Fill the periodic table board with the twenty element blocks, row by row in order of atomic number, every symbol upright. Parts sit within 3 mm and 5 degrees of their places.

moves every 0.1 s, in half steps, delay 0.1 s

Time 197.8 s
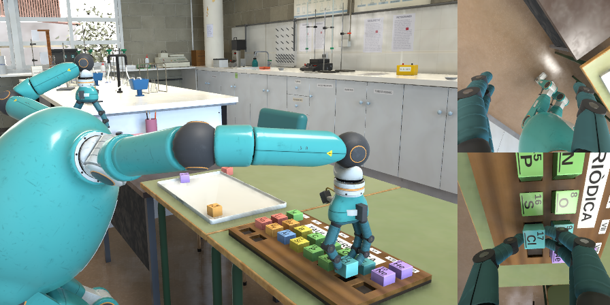C513 R560609459500600500587500549029t500477645i512523646m488524646e485544452 L362567672500600500597500475126t500575645i512426647m488426647e300543649

R499508501
R500506500
R501508499t500506498i500495499m500495499
R500508500t500501500i500499500m500499500
R500506500t500501500
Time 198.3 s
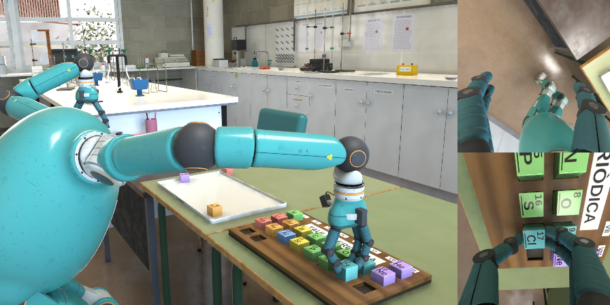C513 R559611459500600500587500549030t500477645i512524647m488524646e486544452 L362567672500600500597500475126t500575645i512426647m488426647e300543649

Ri500499500m500499500
hold
hold
Rt500498499i500503499m500503499
R500500500m500504499
Rt500498499i500504499
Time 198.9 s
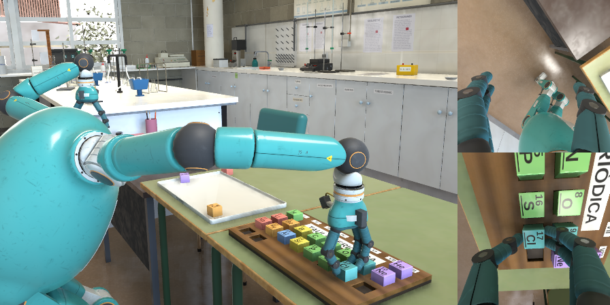C513 R559612459500600500587500549033t500475646i512525646m488525646e486544452 L362567672500600500597500475126t500575645i512426647m488426647e300543649

Ri500504500m500504500
hold
Ri500503501m500503501
R500498500t500501500m500503501
R500490500
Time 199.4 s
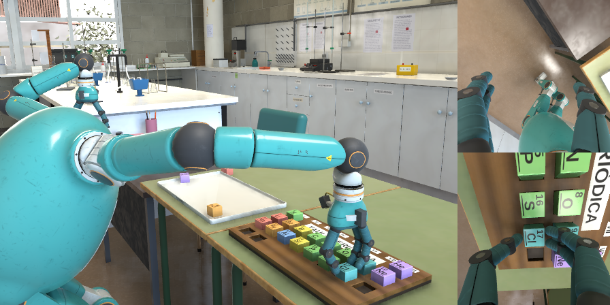C513 R559611459500600500587500549036t500473645i512527646m488527645e485544452 L362567672500600500597500475126t500575645i512426647m488426647e300543649

R500482500i500502501m500503501
R499472501t500499500i500499500m500499500
R492468511500498500500t500494500i500502500m500502500
R485468527500494500500t500494501m500501500
R473474549500490500500
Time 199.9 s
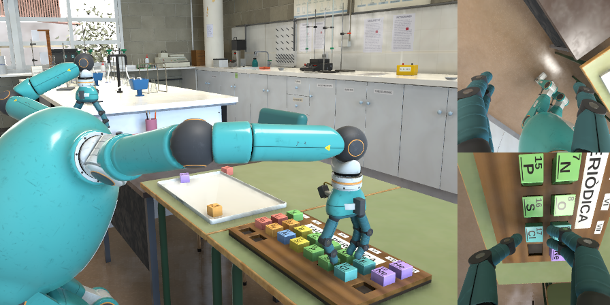C513 R558605461500600500586500550041t500471645i512529647m488529646e484542451 L362567672500600500597500475126t500575645i512426647m488426647e300543649

R460480573500486500500
R446488596500480500500
R437496611500478500500
R433500619499476501500
R433500621499476501500
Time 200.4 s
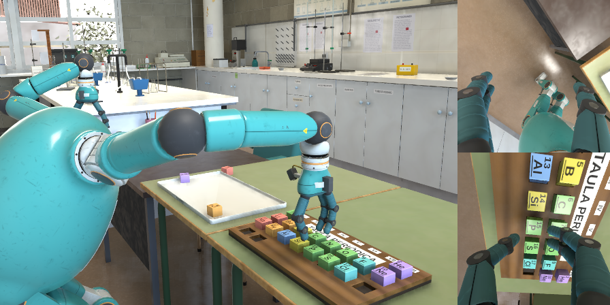C513 R545601484500600500577500564045t500468646i512530647m488530646e479537449 L362567672500600500597500475126t500575645i512426647m488426647e300543649

R433500624501476501500
R431500623501476501500
R431502623501476501500e542528532
R433502624501476501500
R429498631500476500500
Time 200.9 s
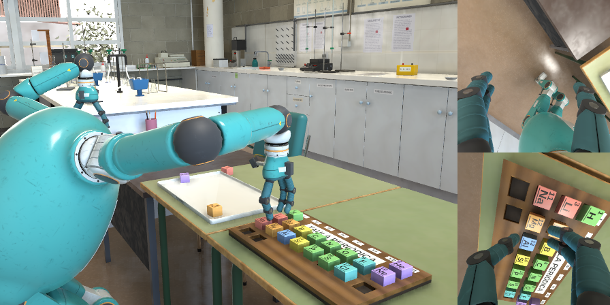C513 R527602517500600500561500579045t500468646i512530647m488530646e486541453 L362567672500600500597500475126t500575645i512426647m488426647e300543649

R430500627500476500500
R433500621501476501500
R431500623501476501500
R431500623500478500500
R433500624500476500500e545522627
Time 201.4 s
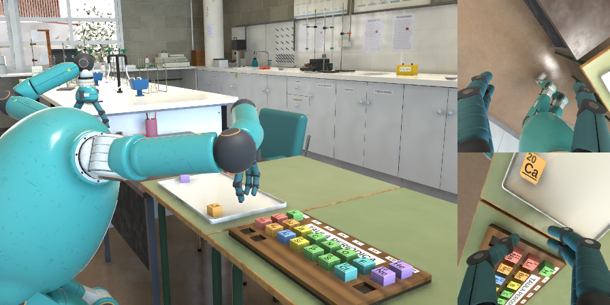C513 R508601552500600500542500591045t500468646i512530647m488530646e503552475 L362567672500600500597500475126t500575645i512426647m488426647e300543649

R433500624500476500500
R431500623501476501500
R430502621501476501500
R431500623501476501500
R430500624500476500500
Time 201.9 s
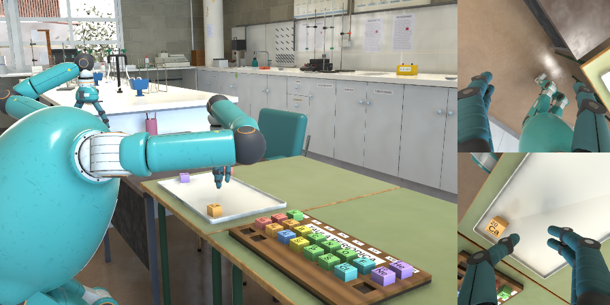C513 R490601585500600500520501598045t500468646i512530647m488530646e511557511 L362567672500600500597500475126t500575645i512426647m488426647e300542649

R430500624501478499500e467496635
R431500623503478500500e455488627
R431500623501476501500
R431504623503476500500
R431512623501476499500
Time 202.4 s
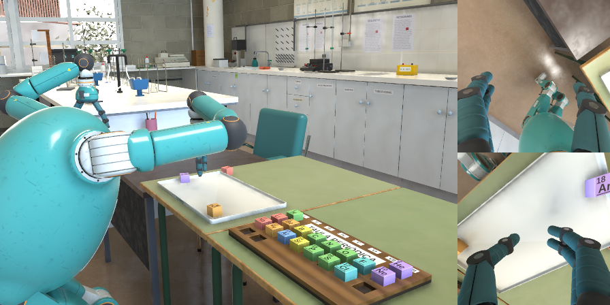C513 R471602619499600499499501600045t500468646i512530647m488530646e501556548 L362567672500600500597500475126t500575645i512426647m488426647e300543649

R435514616501476499500m500501500
R442518603503478500500
R453518583503482500500
R467514560501486501500
R484510537501492501500
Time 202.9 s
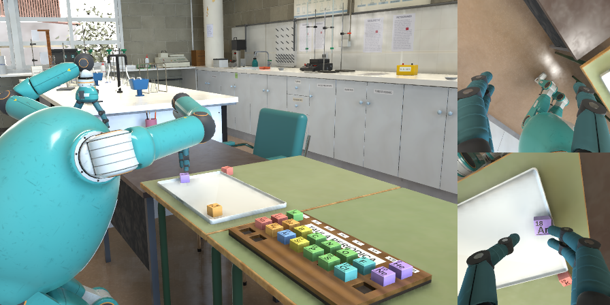C513 R456606646500600499479501598045t500468646i512530647m488530646e478556574 L362567672500600500597500475126t500575645i512426647m488426647e300543649

R495506517
hold
R499500501
R500500500
hold
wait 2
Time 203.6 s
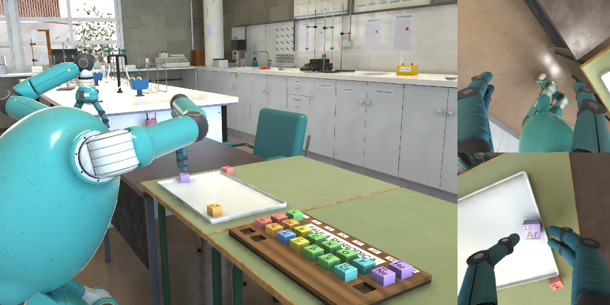C513 R454607649500600500477500597045t500468646i512530647m488531646e472556577 L362567672500600500597500475126t500575645i512426647m488426647e300543649

R501510499
R503520497501498499500
R504528496
R503532497500500500500t500504500i500497500m500496500e507512496
R500528500t500504499i500498500m500498500
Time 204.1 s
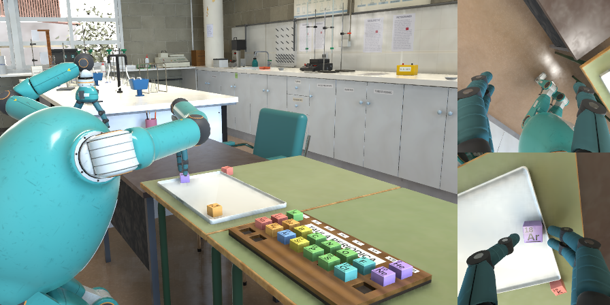C513 R455611648500600500476500597045t500468646i512530647m488530646e474558576 L362567672500600500597500475126t500575645i512426647m488426647e300543649

R501518501t500504500i500497500m500497500
R500510500t500505500i500495500m500496500
Ri500495500m500496500
Rt500505500i500495500m500496500
Ri500495500m500496500
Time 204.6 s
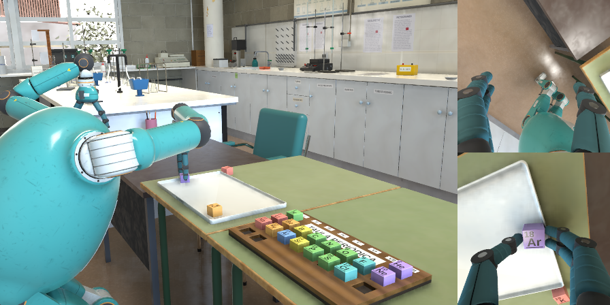C513 R455615648500600500477500597033t500475646i512525647m488525646e474560576 L362567672500600500597500475126t500575645i512426647m488426647e300543649

Rt500502500i500499500m500499500
Rt500505498i500497499m500498499
hold
Rt500506498i500496499m500497499
Ri500495499m500496500
Rt500504499
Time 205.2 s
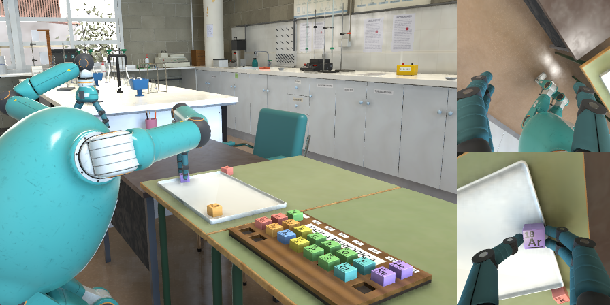C513 R455615648500600500477500597031t500477645i512524647m488525646e474560576 L362567672500600500597500475126t500575645i512426647m488426647e300543649

hold
hold
R500498500
R500494500
R500488500
R500482500
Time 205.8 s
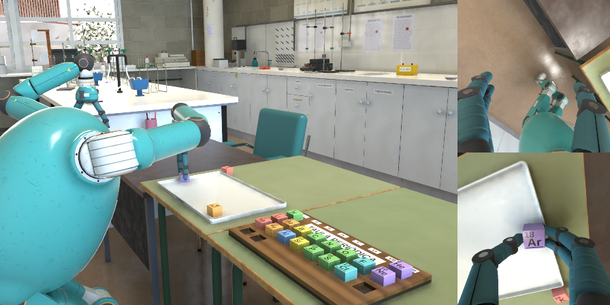C513 R455614648500600500477500597030t500476645i512524647m488524647e474560576 L362567672500600500597500475126t500575645i512426647m488426647e300543649

R500474500
R500466500
R501462496
R504460490500502500500
R515462473500510500500
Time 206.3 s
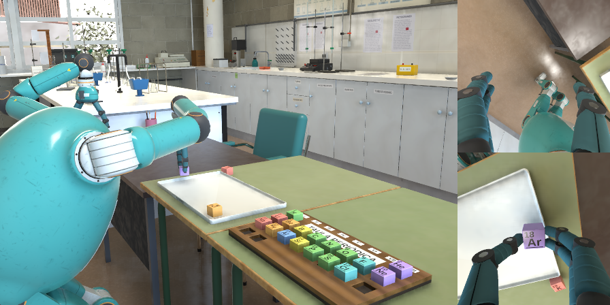C513 R455607648500600500477500597030t500476645i512524647m488524647e474556576 L362567672500600500597500475126t500575645i512426647m488426647e300543649

R529466453500520500500
R545478421500534500500e577494438
R560490394500546500500e593500412
R574496371500554500500e600496385
R581498359499558501500e594484363
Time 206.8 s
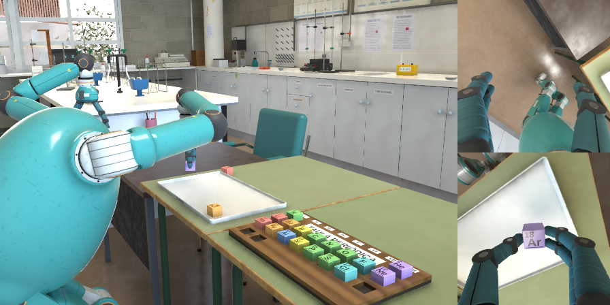C513 R464600632501600501501499600030t500476645i512524647m488524647e490554562 L362567672500600500597500475126t500575645i512426647m488426647e300543649

R582502352499560501500e581492350
R582500352499560501500e562496346
R582502352499560501500e545498338
R584502353499560501500e526494338
R582502352499560501500e507494334
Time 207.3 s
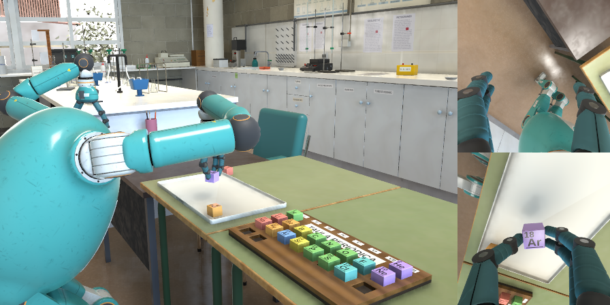C513 R486599593501600501553499585030t500476645i512524647m488524647e509552522 L362567672500600500597500475126t500575645i512426647m488426647e300543649

R584500353499560501500e487486335
R582500352499560501500
R582500352499560501500
R582500354499558501500
R584500353499558501500
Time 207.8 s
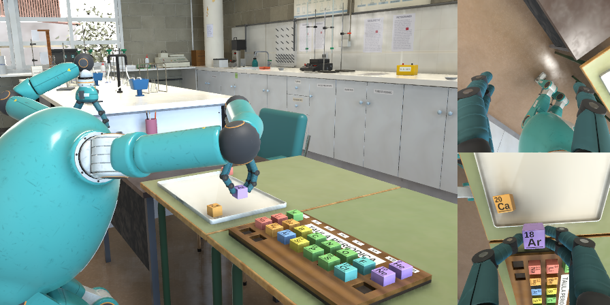C513 R508600553500600501590500544030t500476645i512524647m488524647e504548478 L362567672500600500597500475126t500575645i512426647m488426647e300543649

R582500354500560500500
R581500353499560499500
R581500353499558499500
R582500354500558500500
R581500356500558500500
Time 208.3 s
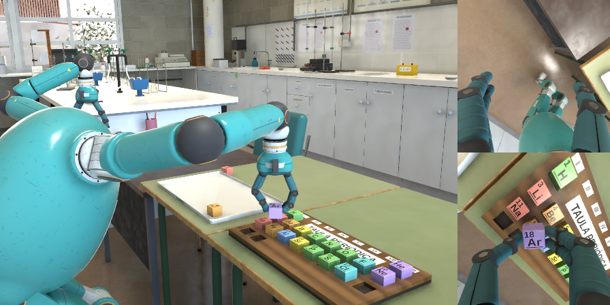C513 R530600513500600500599500489030t500476645i512524647m488524647e485540453 L362567672500600500597500475126t500575645i512426647m488426647e300543649

R581500356499558501500
R582502354499560499500
R582506357499560499500
R577512366500556500500
R569520380500552500500
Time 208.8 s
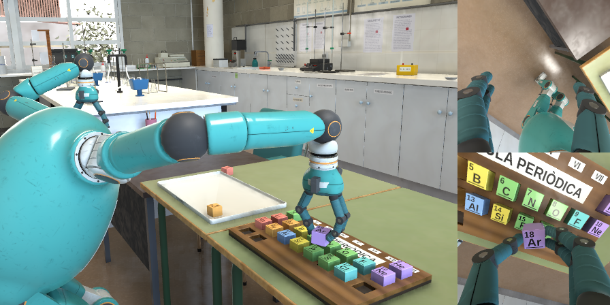C513 R552600473500600501579501438030t500476645i512524647m488524647e481539450 L362567672500600500597500475126t500575645i512426647m488426647e300543649

R558526403499546499500
R545530427497536500500
R528528457497522500500e532524528
R515522481
R507512496499502499500
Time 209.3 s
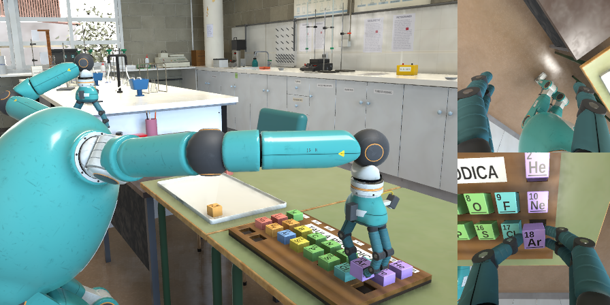C513 R565606448499600500550501414030t500476645i512524647m488524647e491548457 L362567672500600500597500475126t500575645i512426647m488426647e300543649

R501508501
hold
hold
hold
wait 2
R500502500t500507498i500494498m500493497
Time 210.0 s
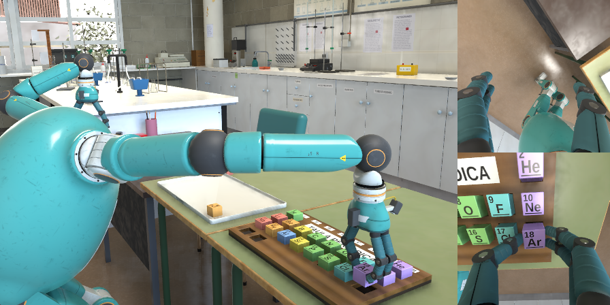C513 R566608448500600500549500413030t500476645i512524647m488524647e492549458 L362567672500600500597500475126t500575645i512426647m488426647e300543649

R500504500496502501500t500511497i500490497m500490496
R499506499493502502500t500513496i500489497m500489496
R499508501m500490497
R499508499
R500508500
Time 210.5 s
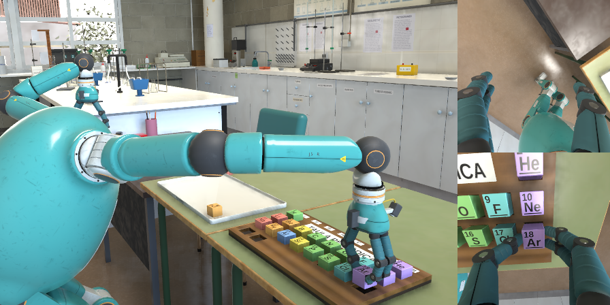C513 R566609448499600497549497413029t500477645i512523646m488523646e492549458 L362567672500600500597500475126t500575645i512426647m488426647e300543649

R500508500
R500508500
R500508500t500512497i500492498m500492498
R501508501t500510497m500493498
R500506500i500493498
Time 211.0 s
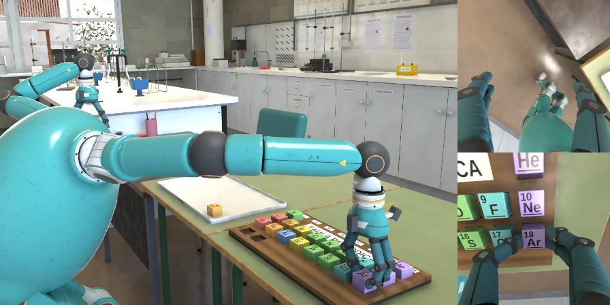C513 R566611447499600497549497413029t500477645i512523646m488523646e492549457 L362567672500600500597500475126t500575645i512426647m488426647e300543649

Rt500508498i500494499m500494499
R500500500t500507498m500495499
Ri500495499
Rt500506499m500495499
Rt500503499i500497499m500497499
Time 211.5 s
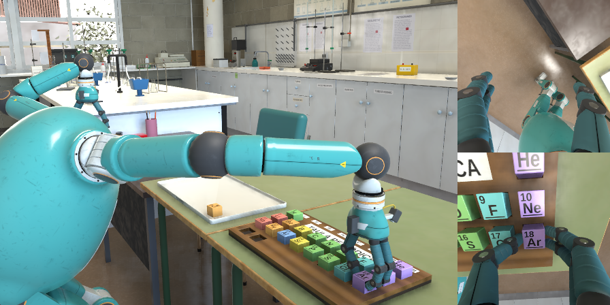C513 R566612447499600497549497413030t500476646i512523647m488523646e492549458 L362567672500600500597500475126t500575645i512426647m488426647e300543649

Rt500501500i500499500m500499500
Rt500499500i500501500m500501500
Rt500498500i500503500m500503500
Rt500497500
Rt500498500
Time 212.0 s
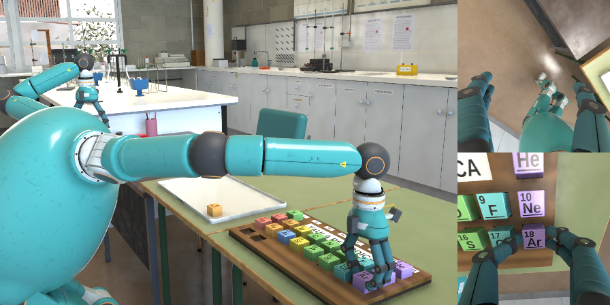C513 R566612447499600497549497413033t500475646i512525647m488526646e492549458 L362567672500600500597500475126t500575645i512426647m488426647e300543649

Rt500497500
Rm500499500
Rt500497500
R500500500t500497500
R500496500t500496500
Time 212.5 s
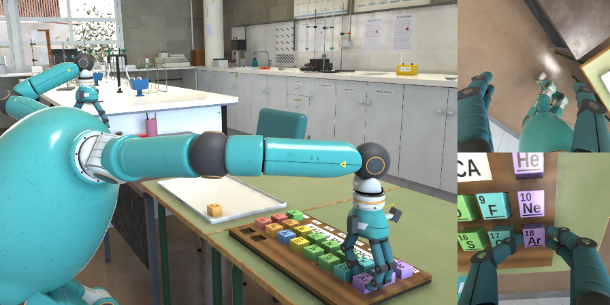C513 R566612447499600497549497413034t500475645i512526647m488526646e492549458 L362567672500600500597500475126t500575645i512426647m488426647e300543649

R500488500
R500476500t500492501i500504500m500504500
R500462497t500494500m500505500
R500456497t500497500
R499462499
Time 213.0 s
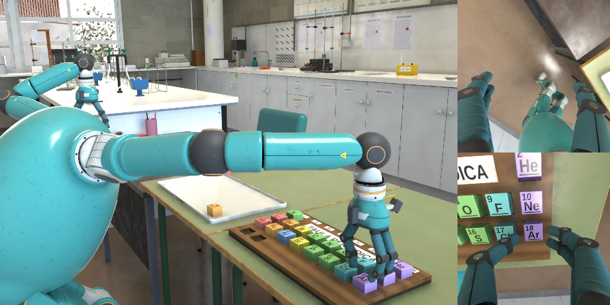C513 R566606447499600497549497413045t500467645i512529647m488529646e492548458 L362567672500600500597500475126t500575645i512426647m488426647e300543649

R500476500t500501500
R500490500
Rt500501500
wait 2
B500501500
B500504500
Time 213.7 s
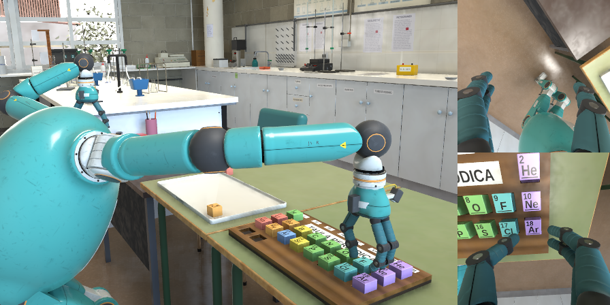C513 R566601447499600497549497413045t500468645i512530647m488530646e492547458 L362567672500600500597500475126t500575645i512426647m488426647e300543649

B500508500
B500512500
B500516500
B500520500
B500524499
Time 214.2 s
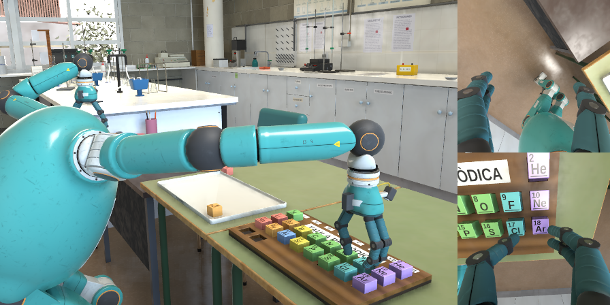C513 R564601451499600497549497413045t500468645i512530647m488530646e490547463 L360567676500600500597500475126t500575645i512426647m488426647e298543653

B500528499
B500530500
B500532500
B500535500
R500498500 B500537499
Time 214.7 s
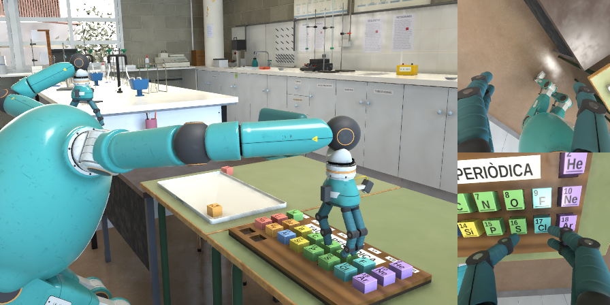C513 R555601464499600497549497413045t500468645i512530647m488530646e482547475 L352567689500600500597500475126t500575645i512426647m488426647e290543666

B500538499
B500538499
B500538500
B500537500
B500536500
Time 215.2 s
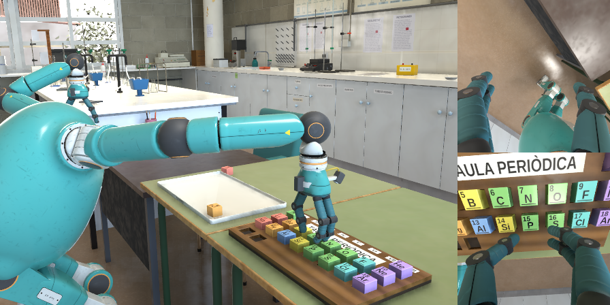C513 R544601481499600497548497413045t500468645i512530647m488530646e471547492 L341567706500600500597500475126t500575645i512426647m488426647e279543683

B500535500
B500534499
B500531499
B500528500
B500525500
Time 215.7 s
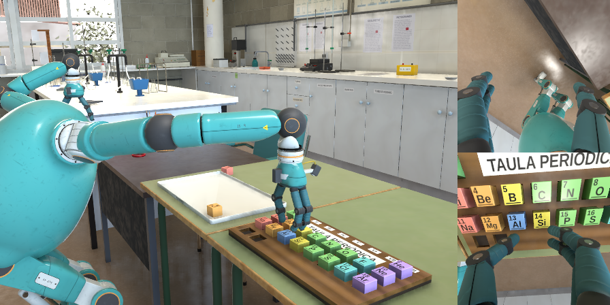C513 R534601496499600497548497412045t500468645i512530647m488530646e461547508 L332568722500600500597500475126t500575645i512426647m488426647e270543699

B500522500
B500518500
B500514500
B500510499
B500505500
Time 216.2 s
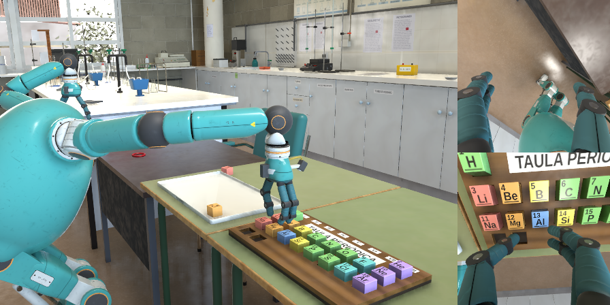C513 R528601506499600497548497412045t500468645i512530647m488530646e455547517 L326568732500600500597500475126t500575645i512426647m488426647e264543709

hold
hold
hold
hold
hold
